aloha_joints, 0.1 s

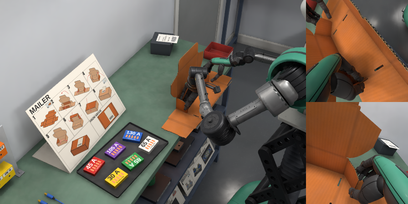R joints 5 21 -23 103 19 -43 29, 501 -89 923, 22 39 -90, 97 5 26, 27, tips 15 27 124, 21 69 126, 4 67 125, -12 68 122, -28 70 109. L joints 39 39 -55 100 46 -73 -34, 462 153 916, 18 44 -88, -26 88 39, 23, tips 17 -34 123, 21 -47 125, -4 -96 131, -15 -99 124, -28 -67 109. Torso joints 392. Base. Camera -252 1230 2043, 49 -58 -65, -77 -64 -1
[0.673, 0.684, -0.967, 1.737, 0.802, -1.268, -0.599, 0.24, 0.017, -0.034, 0.123, 0.021, -0.047, 0.125, -0.004, -0.096, 0.131, -0.015, -0.099, 0.124, -0.028, -0.067, 0.109, 0.092, 0.374, -0.400, 1.802, 0.332, -0.743, 0.510, 0.28, 0.015, 0.027, 0.124, 0.021, 0.069, 0.126, 0.004, 0.067, 0.125, -0.012, 0.068, 0.122, -0.028, 0.070, 0.109, 0.392, 0.000, 0.000, 0.000]

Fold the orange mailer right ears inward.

[0.681, 0.665, -0.981, 1.698, 0.800, -1.277, -0.610, 0.08, 0.020, -0.061, 0.111, 0.019, -0.028, 0.116, -0.007, -0.109, 0.129, -0.012, -0.101, 0.124, -0.028, -0.067, 0.109, 0.105, 0.287, -0.496, 1.868, 0.042, -0.965, 0.532, 0.27, 0.014, 0.027, 0.124, 0.021, 0.066, 0.125, 0.004, 0.068, 0.125, -0.013, 0.068, 0.122, -0.028, 0.070, 0.109, 0.392, 0.000, 0.000, 0.000]
